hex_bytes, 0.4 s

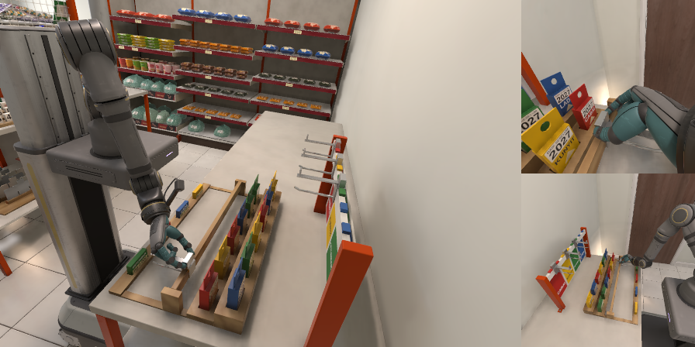R -118 456 397, 79 59 -18, -23 0 -97, 14, tips 13 20 104, 13 57 105, 6 36 54. Base. Camera 1313, 5 48 87, 99 -11 0

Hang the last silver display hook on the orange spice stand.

A0C806694800800800FFF80080080080080080080080D7F6800800800
